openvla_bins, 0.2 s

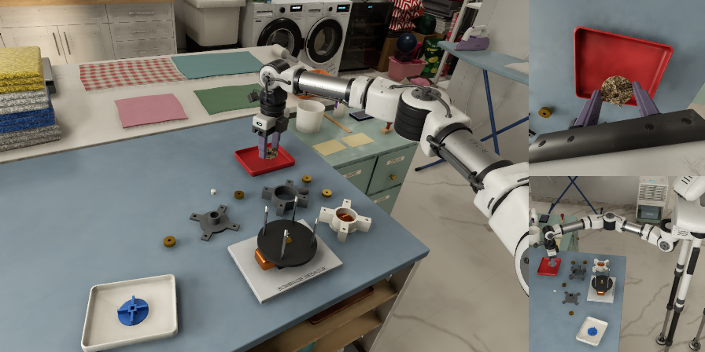R 13 -76 992, -6 80 60, 60 -45 67, 51. Base. Camera 582, 7 -80 -60

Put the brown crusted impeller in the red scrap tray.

127 142 138 126 144 139 94 128 128 128
